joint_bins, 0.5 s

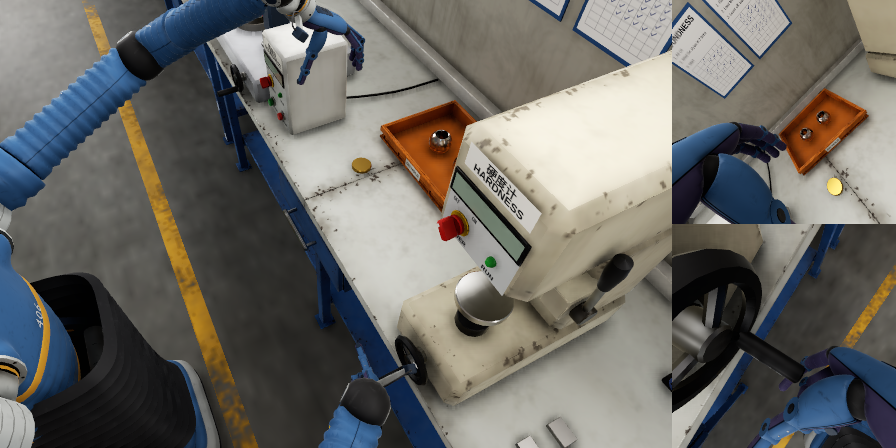R joints 109 72 -109 112 -81 58 -42, 697 -339 -2, 27 83 -49, -1 -50 -86, 44, tips 15 0 143, 15 84 142, 7 35 80, -9 31 70. L joints 110 30 -64 81 66 -98 45, 858 148 400, 0 0 -100, -100 0 0, 116, tips 15 27 139, 23 -111 142, 6 -111 142, -10 -112 137. Torso joints 233. Camera 473 -650 1020, 27 54 -80, 89 -45 0

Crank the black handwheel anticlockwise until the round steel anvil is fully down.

132 117 127 107 140 130 115 96 128 128 128 128 128 128 128 128 128 128 128 128 130 127 128 127 128 127 128 255 128 128 128 128 128 128 128 128 128 128 128 128 125
